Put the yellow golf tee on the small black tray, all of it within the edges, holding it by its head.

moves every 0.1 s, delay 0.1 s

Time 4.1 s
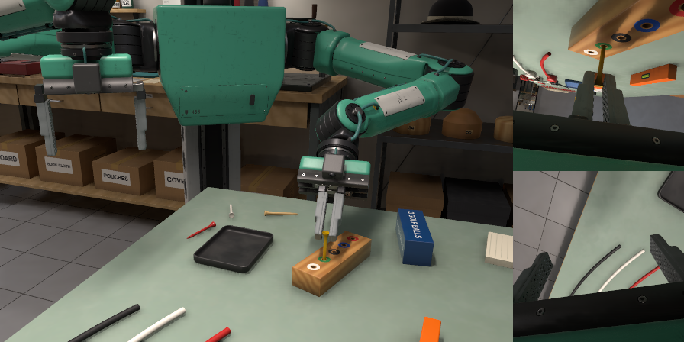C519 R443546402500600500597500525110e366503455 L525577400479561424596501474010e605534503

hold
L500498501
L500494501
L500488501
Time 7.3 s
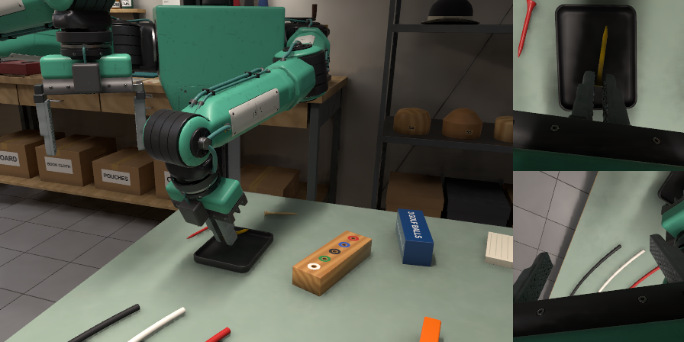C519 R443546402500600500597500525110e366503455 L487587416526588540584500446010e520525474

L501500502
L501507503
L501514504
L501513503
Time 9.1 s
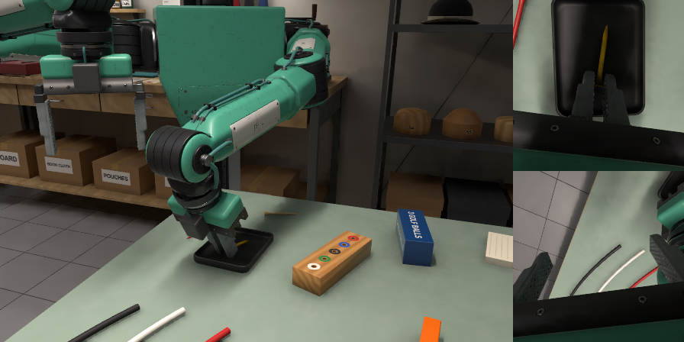C519 R443546402500600500597499525110e366503455 L487593416525589539584500446010e521528474

hold
hold
hold
L500492503
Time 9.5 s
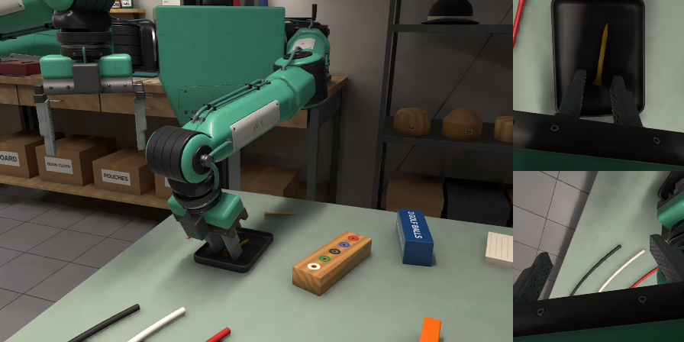C519 R442546402500600500597499525110e366503455 L487593416525589539584500446028e521528474

L500481503
L501470501496500503500e517479496
L500460499490500506500
L500456499487500508500
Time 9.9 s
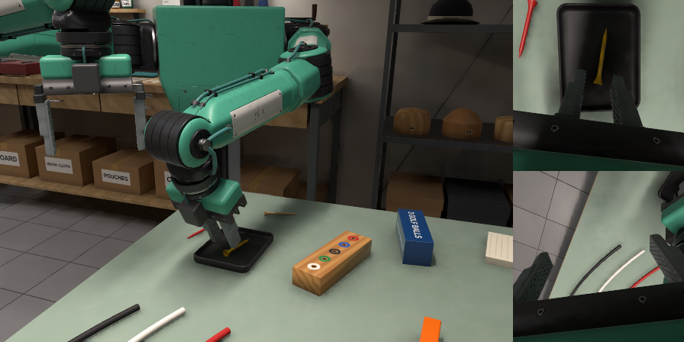C519 R442546402501600500597499525110e366503455 L487586416524590537584500446028e526523473

L500458499488500508500
L500470500492500506500
L499485500496500503500
hold
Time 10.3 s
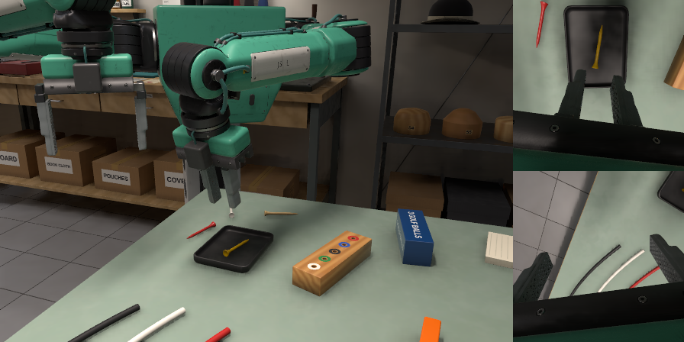C519 R443546402500600500597500525110e366503455 L487569415514597521584500445028e542512473

hold
hold
hold
hold
L502499501
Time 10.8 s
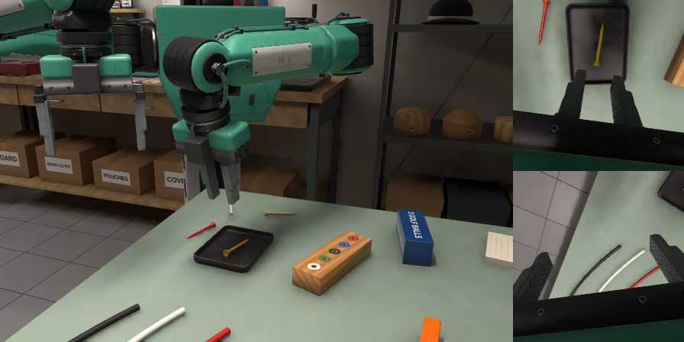C519 R443546402500600500597499525110e366503455 L486568415513597520584500445028e542512473

hold
L502500501
hold
hold
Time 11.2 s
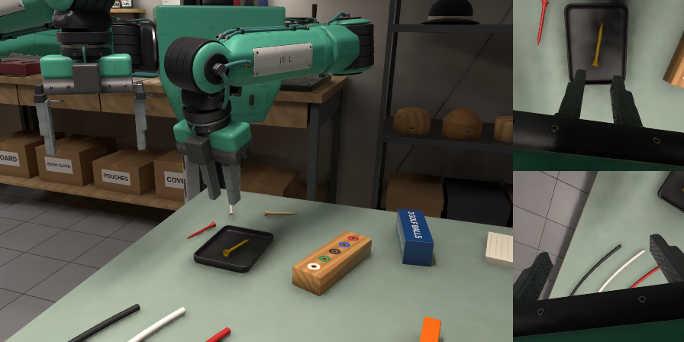C519 R443546402500600500597499525110e366503455 L487568415513597520584500445028e542512473

hold
hold
hold
hold
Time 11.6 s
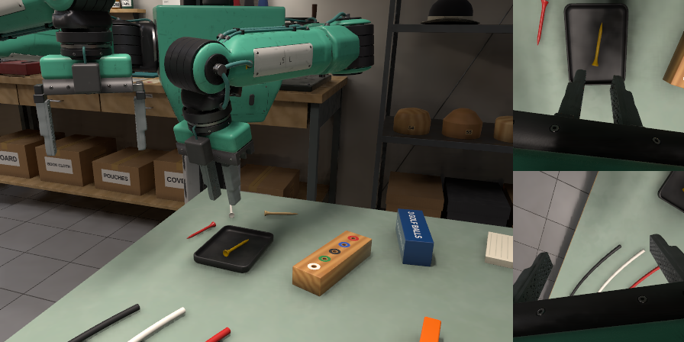C519 R442546402500600500597499525110e366503455 L487568415513597520584500445028e542512473

hold
hold
hold
hold
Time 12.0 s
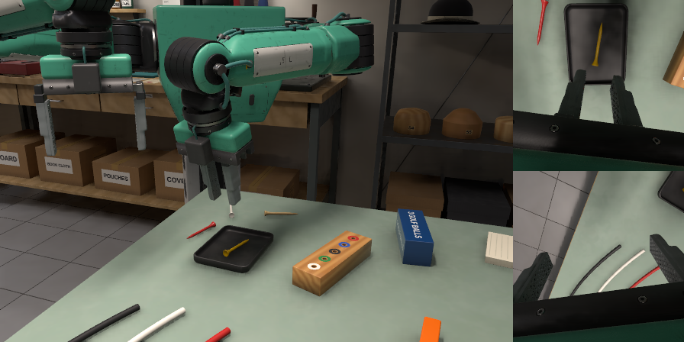C519 R442546402500600500597499525110e366503455 L487568415513597520584500445028e542512473

done
